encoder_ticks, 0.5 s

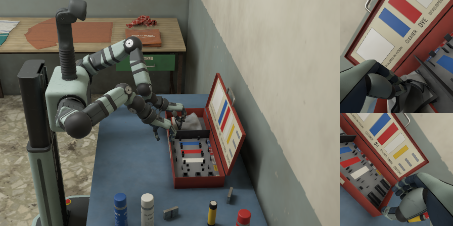R joints 156 65 52 127 70 1 -31, 454 -288 210, 9 2 -100, 100 1 9, 36, tips 13 15 104, 18 63 106, 3 64 105, -11 64 102. L joints 123 0 44 108 58 40 21, 573 53 79, 43 2 -90, -90 -5 -43, 0, tips 13 -32 105, 18 -41 105, 2 -39 105, -11 -38 102. Torso joints 661. Base. Camera 345 -1617 1132, 8 85 -52, 100 -8 3
3821,2787,2640,3497,2847,2064,1692,36,13,15,104,18,63,106,3,64,105,-11,64,102,3448,2048,2553,3278,2706,2508,2285,0,13,-32,105,18,-41,105,2,-39,105,-11,-38,102,661,0,0,2048

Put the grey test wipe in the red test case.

3821,2787,2640,3497,2847,2064,1692,36,13,14,104,18,63,105,3,64,105,-10,64,102,3437,2056,2546,3268,2694,2491,2272,0,16,-58,93,16,-27,99,4,-32,101,-11,-38,102,661,0,0,2048
